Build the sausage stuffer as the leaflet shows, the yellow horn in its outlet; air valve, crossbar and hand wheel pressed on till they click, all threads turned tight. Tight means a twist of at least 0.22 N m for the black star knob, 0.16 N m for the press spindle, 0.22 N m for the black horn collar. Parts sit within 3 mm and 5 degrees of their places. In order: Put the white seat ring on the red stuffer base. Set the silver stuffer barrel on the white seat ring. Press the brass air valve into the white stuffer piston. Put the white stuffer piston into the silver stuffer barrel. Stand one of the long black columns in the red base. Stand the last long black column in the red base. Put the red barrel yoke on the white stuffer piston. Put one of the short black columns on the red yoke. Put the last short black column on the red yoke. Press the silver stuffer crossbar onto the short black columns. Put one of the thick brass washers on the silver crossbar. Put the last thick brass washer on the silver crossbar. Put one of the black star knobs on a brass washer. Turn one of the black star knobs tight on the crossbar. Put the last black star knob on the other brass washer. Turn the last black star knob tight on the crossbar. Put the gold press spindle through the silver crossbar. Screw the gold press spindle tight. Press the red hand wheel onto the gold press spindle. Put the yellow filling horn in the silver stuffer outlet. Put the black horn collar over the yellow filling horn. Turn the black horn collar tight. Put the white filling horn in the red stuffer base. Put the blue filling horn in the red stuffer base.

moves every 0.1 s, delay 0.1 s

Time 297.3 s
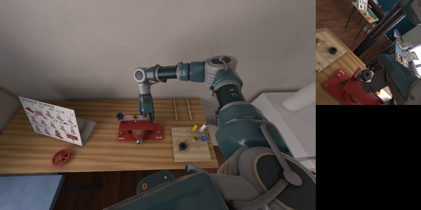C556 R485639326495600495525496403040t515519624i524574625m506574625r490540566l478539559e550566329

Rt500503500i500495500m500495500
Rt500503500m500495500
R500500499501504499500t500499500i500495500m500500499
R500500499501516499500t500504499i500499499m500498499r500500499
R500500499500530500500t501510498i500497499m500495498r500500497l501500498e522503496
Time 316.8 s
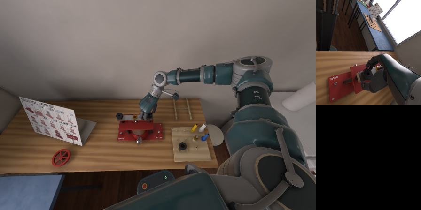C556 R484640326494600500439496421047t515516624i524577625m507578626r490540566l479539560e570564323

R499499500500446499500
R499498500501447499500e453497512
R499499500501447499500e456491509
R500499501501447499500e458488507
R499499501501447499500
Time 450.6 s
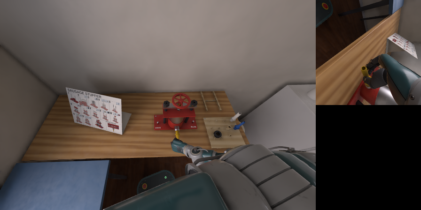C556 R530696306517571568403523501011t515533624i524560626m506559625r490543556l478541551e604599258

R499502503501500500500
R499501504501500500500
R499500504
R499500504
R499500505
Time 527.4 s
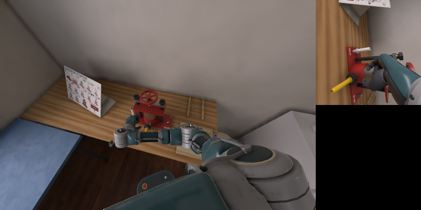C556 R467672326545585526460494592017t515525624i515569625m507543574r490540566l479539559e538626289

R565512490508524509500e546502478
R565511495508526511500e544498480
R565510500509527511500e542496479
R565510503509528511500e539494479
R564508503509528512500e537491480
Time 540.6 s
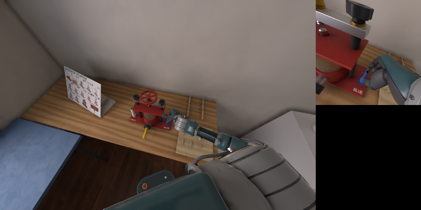C556 R517678344465593512526497597015t515526624i515568625m507544566r490541559l478540553e592612266

R508467473t500494500i500506500m499499507l500499505e526475493
R505469458t500489500i500510500m499500505r500499505e525476485
R500472448t500485500i500515500m499500505r500500502l500500503e521479480
R496477447m500500502r500500502l501500502e516484479
R494482453m500500501r500500501e511489481
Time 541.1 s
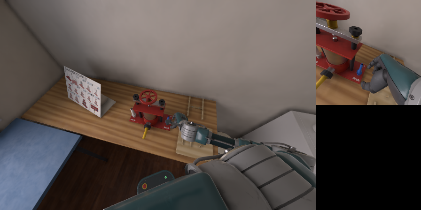C556 R519662322465593512526497597036t515512624i515582626m506543574r490541565l478539559e603601258

R494487464e507494485
R495492475e505496489
R496496485
hold
R499500498
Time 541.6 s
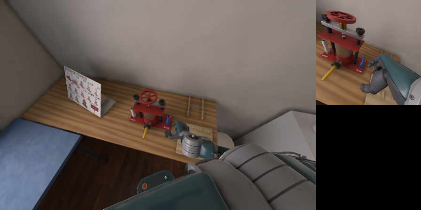C556 R517658311465593512526497597040t515509624i515584626m506543574r490540566l479539559e604600253

hold
hold
hold
R499500500
hold
R499501500
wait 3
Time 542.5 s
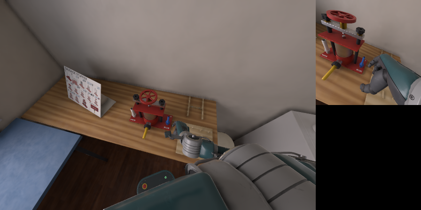C556 R517658311465593512526497597040t515509624i515584626m506543574r490540566l479539559e604600253

hold
hold
hold
hold
hold
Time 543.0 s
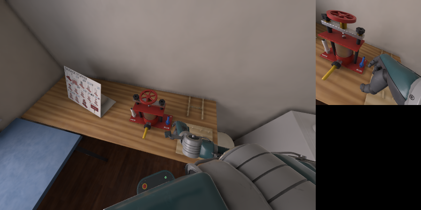C556 R517658311465593512526497597040t515509624i515584626m506543574r490540566l479539559e604600253

hold
hold
hold
hold
hold
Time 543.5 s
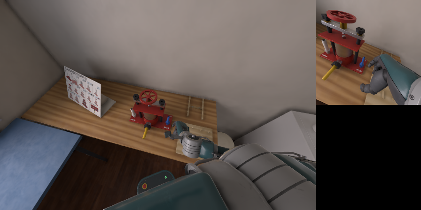C556 R517658311465593512526497597040t515509624i515584626m506543574r490540566l479539559e604600253

done
